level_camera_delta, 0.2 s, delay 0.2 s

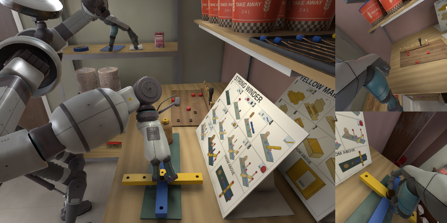R -31 452 442, 1 100 0, 16 0 -99, 2, tips 12 41 134, 39 72 136, 9 55 87. L -248 203 1147, 0 100 0, -91 0 -41, 119, tips 21 14 152, 30 -130 154, 6 -130 154. Camera 1406, -1 47 88, 100 2 0

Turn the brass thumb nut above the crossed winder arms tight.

R500500500500500500498t511502498i491497497m500500500 L500500500
